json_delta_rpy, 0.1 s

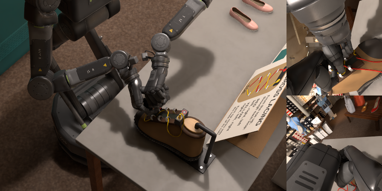R 482 -106 141, 79 49 -37, 42 -87 -26, 0, tips 17 37 106, 19 53 108, 6 44 69, -9 40 61, -21 39 55. L 498 -107 162, 75 -5 -66, -3 99 -11, 0, tips 18 -36 106, 19 -52 108, 6 -45 62, -10 -43 56, -22 -42 51. Base. Camera 1059 -810 1591, -38 40 -84, 69 72 3

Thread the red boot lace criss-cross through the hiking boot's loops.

{"right": {"grip": 0.01, "middle": {"middle_x": 0.0, "middle_y": 0.0, "middle_z": -1.0}}, "left": {"thumb": {"thumb_x": 0.0, "thumb_y": 2.1, "thumb_z": 0.0}, "index": {"index_x": -0.6, "index_y": -2.1, "index_z": 0.0}}}
